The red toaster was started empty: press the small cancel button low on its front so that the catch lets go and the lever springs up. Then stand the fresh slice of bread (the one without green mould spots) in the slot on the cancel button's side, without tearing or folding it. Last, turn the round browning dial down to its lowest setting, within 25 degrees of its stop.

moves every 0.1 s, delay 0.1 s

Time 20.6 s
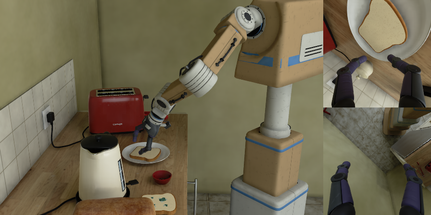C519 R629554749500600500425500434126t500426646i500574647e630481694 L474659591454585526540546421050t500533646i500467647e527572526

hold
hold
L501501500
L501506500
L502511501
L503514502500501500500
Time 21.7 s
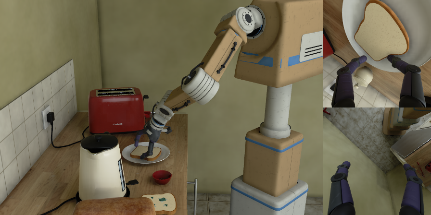C519 R629554749500600500425500434126t500426646i500574647e630481694 L476667596454585526539546420050t500533646i500467647e530581531

L510498521
L509499521t500500501
L508498521
L508497520
L508494517
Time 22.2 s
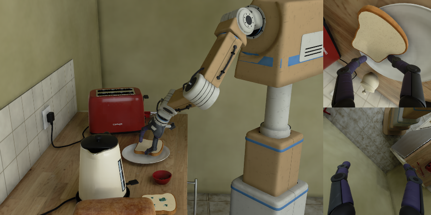C519 R629554749500600500425500434126t500426646i500574647e630481694 L480667608454585526539545420050t500534647i500467647e531588537

L506485510
L504476505
L502476500
L500481498
L500490498
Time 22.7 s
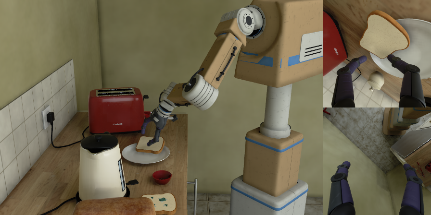C519 R629554749500600500425500434126t500426646i500574647e630481694 L482658611454585526539546420050t500534647i500467647e530586536

L501496499
hold
hold
L504498501501498501500t500494500i500505500
L508498503503496502500
